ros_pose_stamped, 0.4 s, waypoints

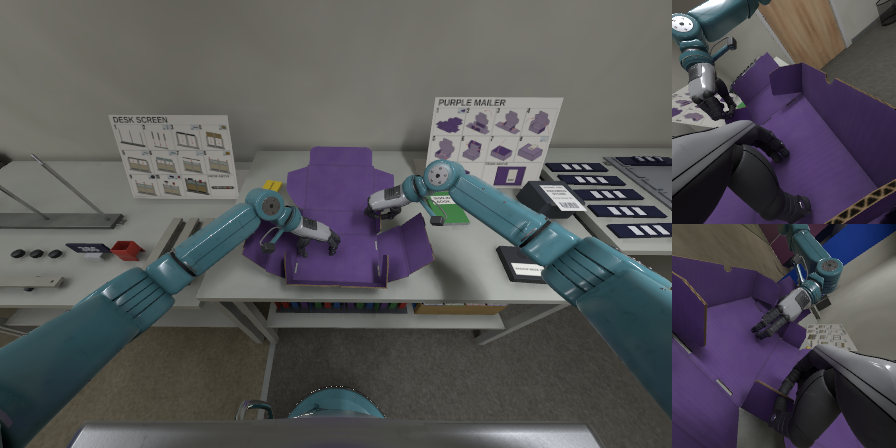R 585 -118 74, 26 5 -96, 9 99 7, 0, tips 17 33 108, 20 47 106, 6 45 63. L 502 50 17, 0 -1 -100, -15 99 -1, 60, tips 16 -9 124, 22 -82 125, 4 -84 125. Base. Head 0 50. Camera 150 0 560, 64 0 -76, 0 -100 0
right_pose: {position: {x: 0.5846, y: -0.1183, z: 0.0740}, orientation: {x: 0.047, y: 0.990, z: 0.030, w: 0.130}}
right_gripper: {position: 0.0000}
right_thumb: {thumb_x: 0.0169, thumb_y: 0.0330, thumb_z: 0.1078}
right_index: {index_x: 0.0199, index_y: 0.0467, index_z: 0.1063}
right_middle: {middle_x: 0.0064, middle_y: 0.0447, middle_z: 0.0626}
left_pose: {position: {x: 0.5024, y: 0.0503, z: 0.0168}, orientation: {x: 0.075, y: -0.997, z: 0.005, w: 0.003}}
left_gripper: {position: 0.0595}
left_thumb: {thumb_x: 0.0160, thumb_y: -0.0087, thumb_z: 0.1238}
left_index: {index_x: 0.0218, index_y: -0.0823, index_z: 0.1254}
left_middle: {middle_x: 0.0045, middle_y: -0.0840, middle_z: 0.1248}
base: {forward: 0.0000, left: 0.0000, turn_left: 0.000}
head: {pan: 0.001, tilt: 0.872}

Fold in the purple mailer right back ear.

right_pose: {position: {x: 0.5422, y: -0.1167, z: 0.0608}, orientation: {x: 0.047, y: 0.996, z: 0.032, w: 0.066}}
right_thumb: {thumb_x: 0.0186, thumb_y: 0.0436, thumb_z: 0.0990}
right_index: {index_x: 0.0241, index_y: 0.0324, index_z: 0.0938}
right_middle: {middle_x: 0.0064, middle_y: 0.0442, middle_z: 0.0632}
left_pose: {position: {x: 0.5017, y: 0.0549, z: -0.0012}, orientation: {x: 0.078, y: -0.997, z: -0.003, w: 0.003}}
left_gripper: {position: 0.0582}
left_thumb: {thumb_x: 0.0155, thumb_y: -0.0108, thumb_z: 0.1243}
left_index: {index_x: 0.0206, index_y: -0.0834, index_z: 0.1258}
left_middle: {middle_x: 0.0043, middle_y: -0.0840, middle_z: 0.1249}
base: {forward: -0.0001, left: 0.0000, turn_left: 0.000}
head: {pan: 0.004, tilt: 0.873}
